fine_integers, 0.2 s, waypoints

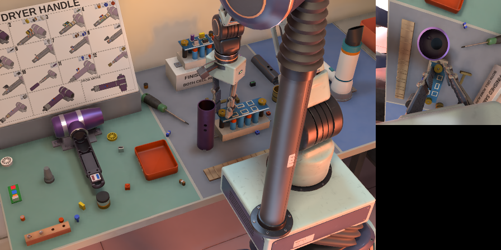R 397 10 102, -1 0 -100, 86 51 0, 30. Base. Camera -633 562 1125, 67 -29 -68, -39 -92 0
39698,981,10179,-15544,-27236,10,2965,0,0,0

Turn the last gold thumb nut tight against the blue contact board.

39687,1010,10161,-15544,-27236,10,0,-11,-2,0
